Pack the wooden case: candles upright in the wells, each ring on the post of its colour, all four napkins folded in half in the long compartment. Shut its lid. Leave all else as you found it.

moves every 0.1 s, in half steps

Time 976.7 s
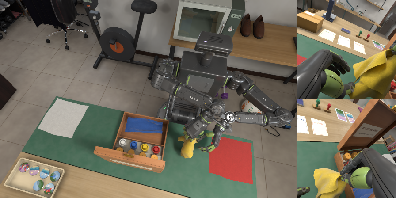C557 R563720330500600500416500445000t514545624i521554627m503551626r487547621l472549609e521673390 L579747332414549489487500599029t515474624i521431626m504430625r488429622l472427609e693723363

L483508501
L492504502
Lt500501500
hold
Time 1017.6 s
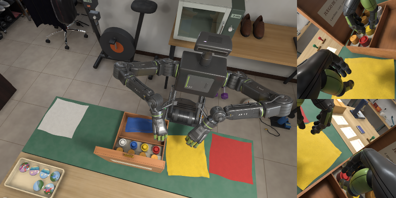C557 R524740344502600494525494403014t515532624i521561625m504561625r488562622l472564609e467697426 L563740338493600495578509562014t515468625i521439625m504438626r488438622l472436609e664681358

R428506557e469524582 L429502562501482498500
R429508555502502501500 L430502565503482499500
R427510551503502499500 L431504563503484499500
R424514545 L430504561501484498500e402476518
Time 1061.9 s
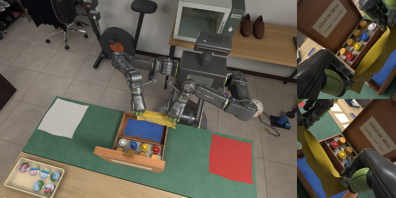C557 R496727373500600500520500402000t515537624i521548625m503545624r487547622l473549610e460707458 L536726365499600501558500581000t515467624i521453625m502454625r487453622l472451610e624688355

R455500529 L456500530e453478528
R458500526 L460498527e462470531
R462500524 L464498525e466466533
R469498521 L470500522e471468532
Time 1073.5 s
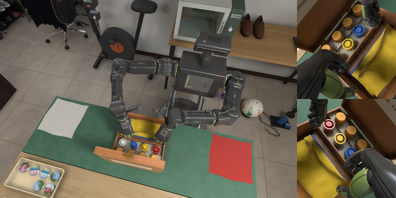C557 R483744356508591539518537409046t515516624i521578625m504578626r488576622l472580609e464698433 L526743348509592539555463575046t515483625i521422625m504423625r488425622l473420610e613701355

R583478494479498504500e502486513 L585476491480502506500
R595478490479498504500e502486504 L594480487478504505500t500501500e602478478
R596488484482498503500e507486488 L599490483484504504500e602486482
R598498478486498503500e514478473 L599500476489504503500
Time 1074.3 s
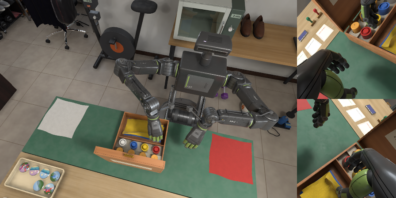C557 R523743347504598520518519403050t515514624i521579625m504579626r488580622l472582610e471689423 L566742338504598519560483578050t515486624i521421625m504420625r488420622l472419609e656700349

R596508474492500502500e541472443 L597508472495504501500
R596508474492502502500e548474440 L598508470493502500500
R597508475493502500500e554476439 L598510470492502502500
R596508477493500500500e558478439 L597510472495502501500
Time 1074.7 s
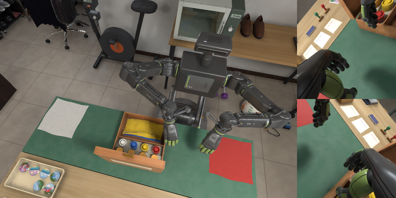C557 R544745341503599514518513402050t515514624i521579625m504579626r488580622l472582610e481684411 L587744331502599513562488578050t515486624i521421625m504420625r488420622l472419609e677705354

R594510475493500500500e565482439 L596510474496502500500
R594512475495502501500e571486440 L593512474496502500500
R595516478e577492439 L594516475
R595516478499500502500e582496442 L596518477499502497500
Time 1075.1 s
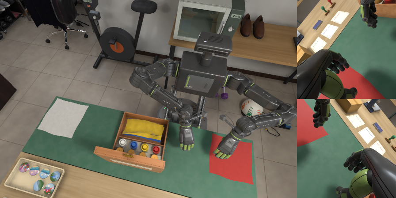C557 R565748336502599511517510402050t515514624i521579625m504579626r488580622l472582610e497680397 L608748325502599510563490577050t515486624i521421625m504420625r488420622l472419609e694710364

R592518479501500503500e584500446 L593518477
R592518479501502503500e588506451 L593520477499500497500
R594516480e590510456 L593518477498500496500
R593518482501500503500e589516461 L592518479500502496500
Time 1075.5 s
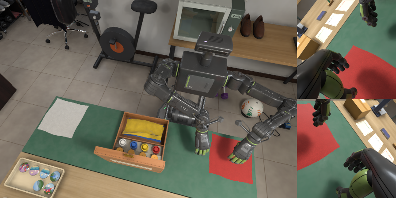C557 R586753331500599512516512402050t515514624i521579625m504579626r488580622l472582610e516681387 L629752320504599510563490577050t515486624i521421625m504420625r488420622l472419609e705714374

R589516481 L588516479
R581520482e575542466 L582518480499500497500
R568524485499502502500e556562466 L569524483
R553530490e544566470 L554530488499500497500
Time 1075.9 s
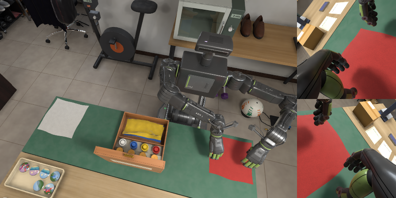C557 R604757327498599513516513402050t515514624i521579625m504579626r488580622l472582610e532690379 L647757315506599510563488577050t515486624i521421625m504420625r488420622l472419609e711716383

R537536492e530560478 L538534491
R524540496e523558481 L526538495
R515536498e516552486 L517536499
R513530498e511546490 L512530500
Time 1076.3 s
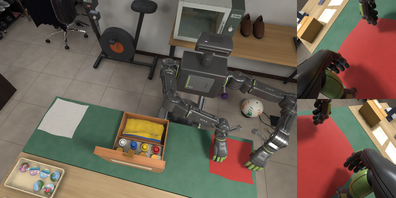C557 R610766326498599513515513402050t515514624i521579625m504579626r488580622l472582610e536702375 L654766314507599510563488576050t515486624i521421625m504420625r488420622l472419609e713718386

R506516501e506530494 L504516500
Re504510498
L499498502
hold
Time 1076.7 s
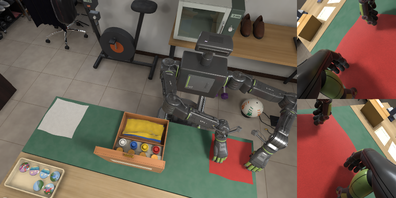C557 R611768326498599512515512402050t515514624i521579625m504579626r488580622l472582610e537706374 L655768313507599510563488576050t515486624i521421625m504420625r488420622l472419609e714718386

R499498502
hold
L496496502
R496498502 L495496504
hold
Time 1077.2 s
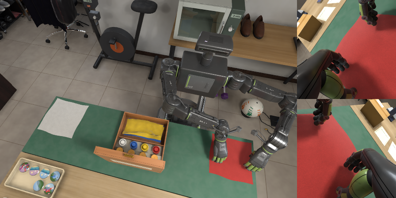C557 R611768326498599512515512402050t515514624i521579625m504579626r488580622l472582610e537706374 L654768314507599510563488576050t515486624i521421625m504420625r488420622l472419609e714718386

hold
hold
R505506503 L503506499
R510516503e511522497 L507516497
R507518504e508532495 L505516496
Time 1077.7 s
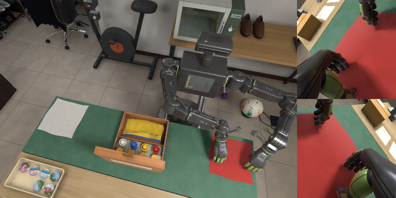C557 R612770326498599512515512402050t515514624i521579625m504579626r488580622l472582610e538708374 L655770313507599510563488576050t515486624i521421625m504420625r488420622l472419609e714719386

R501512503e502526497 L500510500
R497504501e498518499 L496504502
R496504502e501516498 L498502503
Re504514498
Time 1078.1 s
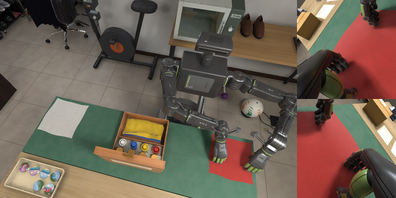C557 R612772326498599512515512402050t515514624i521579625m504579625r488580622l472582610e537712374 L655771313507599509563488577050t515486624i521421625m504421625r488420622l472419609e714719386

Li500500501
hold
Rm500501500
Li500499500
R500502504 L500502504
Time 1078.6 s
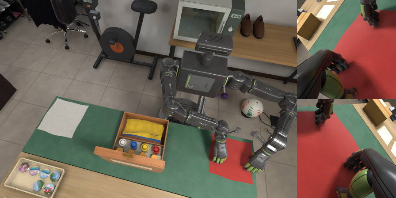C557 R612772326498599512515512402050t515514624i521579625m504579625r488580622l472582610e537713374 L655771313507599509563489577050t515486624i521421625m504420625r488420622l472419609e714719386

R499500506e500510500 L500502507
R501502510e500514500 L503502511i501499500
R502502513i500500501e500516500 L503502514
R503502518i500499501e503512499 L501502517e505498510
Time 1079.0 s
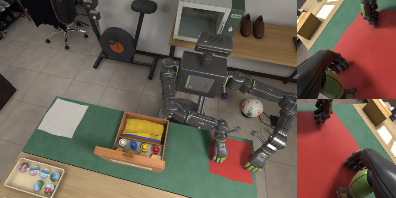C557 R612772327498599511515511402052t515514624i521581626m504581625r488580622l472582610e537715374 L656771314506599509563489577052t515486624i521418625m504420625r488420622l472419609e714719387

R505502519m500498500 L502502520
R505502519i500496500 L502502520i501504500
R504502521i500495500 L505502519
R505504522 L505502519i501505500
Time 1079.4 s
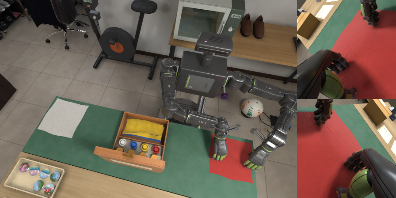C557 R613772330498599511515511402052t515514624i520583626m504579625r488580622l472582610e536715374 L656771317506599509563489577052t515486624i521417625m504420625r488420622l472419609e716719390

R505504522i501494499 L506502520i500506500
R505504522i501493499 L505502522
R505502522i501493499 L504502521i500507500
R503502518 L503502518
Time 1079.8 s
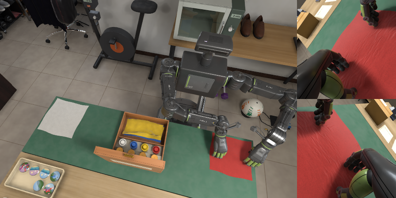C557 R614772333498599511515511402050t515514624i521578625m504580625r488580622l472582610e536715374 L657771321506599509563489577051t515486624i521419625m504420625r488420622l472419609e717719393

R503502518 L504502516i500506500
R502502515 L503502514i500506500
R502502513i500502500 L503502511
Ri500503500m501497500
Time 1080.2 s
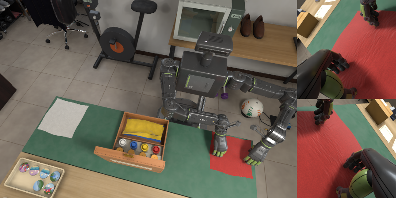C557 R615772335498599511515511402050t515514624i521576625m504582625r488580622l472582610e536715374 L658771322506599509563489577050t515486624i521421626m504420625r488420622l472419609e718719395

Ri500503500
Rm501496500
hold
R501500505t500496501i500505501m500500501r500504500l500504500 L501502505t500504500i500501500m500496500r500496500l500496500
R500496507 L501498505i500499500
R500492507500500500500t500497500m500501500 L501494505500500500500m500497500
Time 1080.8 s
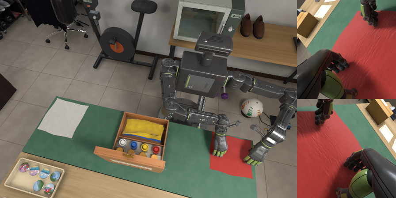C557 R615771336498599512515512402055t515511625i521582626m504582626r488583622l472586610e536715374 L658771323506599509563489577055t515488624i521420626m504418625r488417622l472415609e718719395

R501490505497502498500i500503500m500501500 L501492505497498501500i500499500
R501490503494504499500i500501500 L499490502493496503500
R498494496491506499500 L497494498491494506500i500498500
R498500492487508499500i500499500e507506500 L495498497490492508500i500498500
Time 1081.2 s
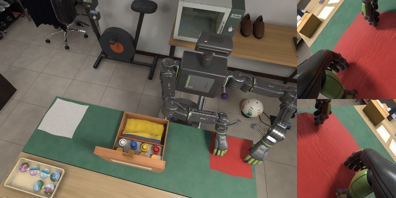C557 R615770335499600508513508401058t515511624i521584626m504583626r488584622l472586610e536714374 L658770322503600505561494579057t515490624i521419626m504417625r488416622l472415609e719719397

R499502490485510498500e505518499 L494502499490490508500e507500516
R501502491487508499500e505522499 L494502499490492505500
R500502493 L494500499493496503500
R498508499 L497504501
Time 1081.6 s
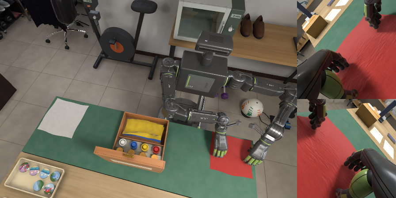C557 R615771333500600499507499400057t515511624i521583626m504583626r488584622l472586610e537718373 L657771322499600499557501582058t515490624i521417626m504417625r488416622l472415609e720718400

R497506501 L500504500
R499504502e503516499 L499504502
R499506502e502526501 L499504502e501504503
R498506503e502528501 L498504503
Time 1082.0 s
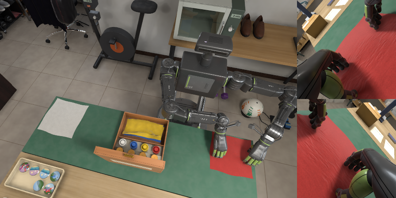C557 R615772333500600499507499400057t515511624i521583626m504583626r488584622l472586610e537721373 L657772322499600499557501582058t515489624i521417626m504417625r488416622l472415609e720720399

Re502516501 L499506502
hold
Rt500498501
hold
Rt500504500i500496499m500494499r500495500l500496500 L499504502t501495500i500504500m500505500r500505500l500506500
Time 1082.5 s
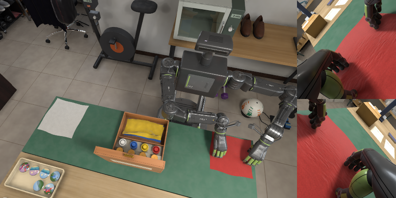C557 R615772333500600499507499400056t515512625i521583626m504583626r488584622l472586610e537723374 L657772321499600499557501582058t514490624i521417626m504417625r488416622l472415609e720719399

R498506499i500496500 L498504499
R497504498500502500500i500495500m500495500r500495500l500496500 L498502496i500504500m500505500r500505500l500506500
Rt500505500i500495500m500496500r500495500l500496500 Lt500499500i500505500m500505500r500505500l500506500
Ri500495500m500496500r500495500 Li500505500m500505500r500505500l500506500
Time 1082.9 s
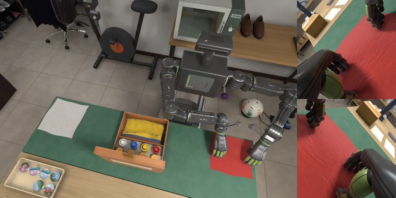C557 R615772333500600500506500400049t515512624i521576625m504576625r488577622l472580610e537723374 L657772321499600500557501582052t515490624i521422626m504424625r488423622l472424609e719719399

Ri500495500m500495500r500495500l500496500 Lt500499500i500506500m500505500r500505500l500506500
Ri500495500m500495500r500495500l500496500 Li500506499m500505500r500505500l500506500
Ri500495500m500496500r500495500 L499502502i500506499m500505500r500505500l500506500
Rt500506500i500495500m500495500r500495500l500496500 Li500506500m500505500r500505500l500505500
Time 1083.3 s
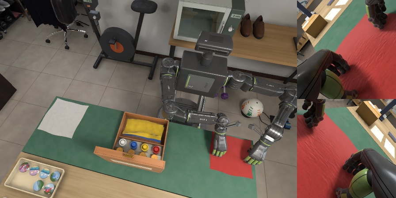C557 R615772333500600500506500400043t515512625i521570625m504570625r488570622l472576610e537723374 L657772321499600499557501582046t515490624i521429625m504430625r488430622l472431609e719719399

Rt500501500i500495500m500495500r500495500l500496500 Lm500505500r500506500l500505500
Ri500495500m500495500r500495500l501496500 Li500504500m500505500r500506500l500505500
Ri500494500m500495500r500495500l501495500 Li500506500m500505500r500506500l500505500
Ri500494500m500495500r500495500l500495500 Li500506500m500505500r500506500l500505500
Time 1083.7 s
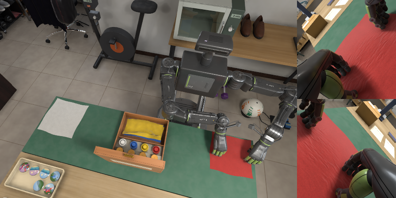C557 R615772333500600500506500400039t515511625i521566626m504563625r488564622l473570610e537723374 L657772321499600499557501582041t515491624i521433626m504436625r488437622l472437609e719719399

Ri500493499m500495500r500495500l500495500 Li500506500m500505500r500506500l500505500
Ri500492499m500495500r500495500l500494500 Li500508499m500505500r500506500l501505500
Ri499497499m500495500r500495500l500494500 L500504504500500500500i500508499m500505500r500506500l501505500
Rm500495500r500495500l500494500 Li500503499m500505500r500506500l500505500
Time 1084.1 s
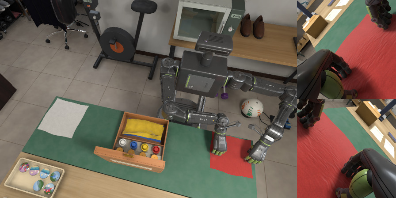C557 R615772333500600500506500400032t515512625i521560625m504557625r488558622l472563610e537723374 L656772321498600499557502582033t515489624i521440626m504442625r488445622l473444609e720719399

R497504501497498501500m500495500r500495500l500494500 L501502503500500500500m500505500r500506500l500505500
Rm500495500r500495500l500494500 Lm500505500r500506500l500505500
R497504501497500501500m500495500r500495500l500494500 L499502502499500502500m500505500r500506499l500505500
Rm500495500r500495500l500494499 Lm500505500
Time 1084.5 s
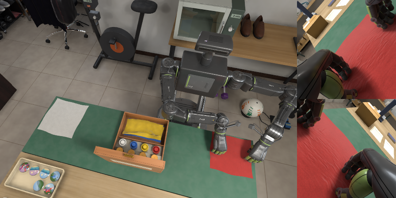C557 R615772333500600499507499400029t515512625i521562625m504551625r488552622l472555610e536723374 L657772321498600498557503582031t515489624i521438625m504448626r487452622l472450609e720719399

Rm500495500r500495500l500494499 Lm500506500
Rt500515499i500496499m500499499r500500499l501499500 Lt500487499i499503499m500502499r500496500l500497500
Rt501528495i500489497m500496497r500501500l501500500 Lt502473496i499510497m500505497r500496500
Rt500508500i500496500m500499500r500498500l500497500 Lt503462491i499516495m501508495r500498500l500498500
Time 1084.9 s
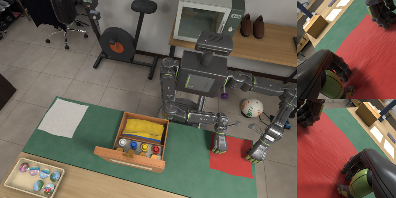C557 R615773333500600499507499400009t515526623i521555624m504547624r488550622l473552609e537723374 L657772321498600498557503582009t516473623i521444623m504453624r487450621l472448609e720719400

Rt500501500i500499501m500499501 Lt504463488i499516494m501509495r500501500l500501500
Ri500500502 Lt502477491i499513496m500509497r500504500l500503500
R497502501498500499500i500497501
Ri500495500 Lt502479491i500513495m498508496r500502500
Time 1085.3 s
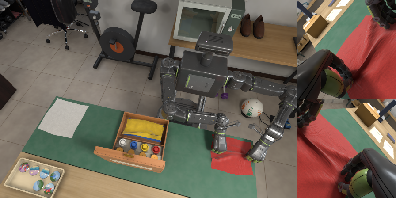C557 R615772332500600498507498400011t515524624i521554626m504546625r488547622l472548609e536723374 L657772321498600498557503582000t517463621i520450623m507455625r487453621l472451609e720719400

Ri500494499 Lt502477490i500514494
Rt499503501i500497500m500505501r500505500l500503500 Lt501476490
R500500504t499498501i500519500m500523500r500524500l499522501 Li498514494
R498496503t499489501i500528500m500533502r498534502l499529501 L499500502
